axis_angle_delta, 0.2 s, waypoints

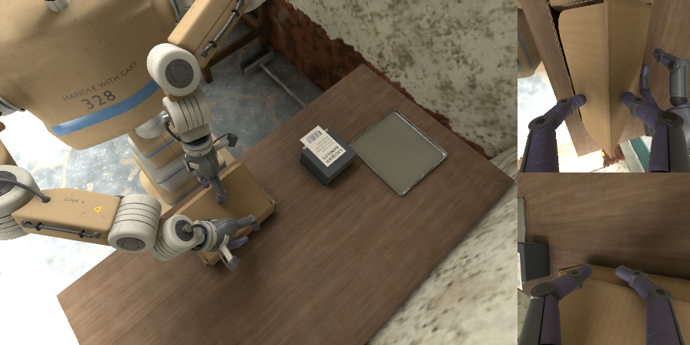R 557 25 912, 22 51 -83, 3 -86 -51, 30, tips 0 -23 146, 0 23 147. L 432 15 982, 28 -20 -94, 96 3 28, 46, tips 0 32 146, 0 -31 146. Base. Camera 661 -1 1585, -30 21 -93, 63 77 -3

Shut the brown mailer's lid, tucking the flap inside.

right position: 0.0 0.0 0.0; rotation: 0.41 0.82 -0.39 0.6; gripper: 3.1; thumb: 0.0 -0.1 0.0; index: 0.0 0.0 0.0
left position: 0.6 0.0 -1.9; rotation: 0.26 0.97 -0.01 1.2; gripper: 4.5; thumb: 0.0 0.0 0.0; index: 0.0 0.1 0.0
base: 0.0 0.0 0.0
